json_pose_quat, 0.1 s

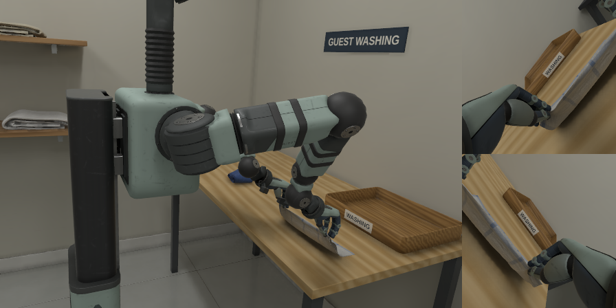R 530 -104 76, 28 2 -96, 96 11 28, 0, tips 12 33 105, 21 40 105, 5 42 106, -10 38 103. L 524 114 76, 29 -1 -96, -96 4 -29, 0, tips 14 -35 105, 23 -42 106, 5 -41 105, -11 -39 102. Base. Camera -146 -829 548, 42 87 -26, 91 -42 6
{"right": {"position": [0.530, -0.104, 0.076], "rotation": [0.095, 0.660, 0.738, 0.102], "gripper": 0.000, "thumb": [0.012, 0.033, 0.105], "index": [0.021, 0.040, 0.105], "middle": [0.005, 0.042, 0.106], "ring": [-0.010, 0.038, 0.103]}, "left": {"position": [0.524, 0.114, 0.076], "rotation": [0.101, -0.685, 0.714, -0.105], "gripper": 0.000, "thumb": [0.014, -0.035, 0.105], "index": [0.023, -0.042, 0.106], "middle": [0.005, -0.041, 0.105], "ring": [-0.011, -0.039, 0.102]}, "base": [0.000, 0.000, 0.000]}

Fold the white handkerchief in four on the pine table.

{"right": {"position": [0.505, -0.105, 0.048], "rotation": [0.113, 0.658, 0.735, 0.121], "thumb": [0.015, 0.054, 0.096], "index": [0.017, 0.030, 0.101], "middle": [0.004, 0.035, 0.102], "ring": [-0.010, 0.039, 0.102]}, "left": {"position": [0.499, 0.112, 0.049], "rotation": [0.115, -0.683, 0.711, -0.124], "thumb": [0.015, -0.058, 0.095], "index": [0.017, -0.031, 0.100], "middle": [0.004, -0.036, 0.102]}}
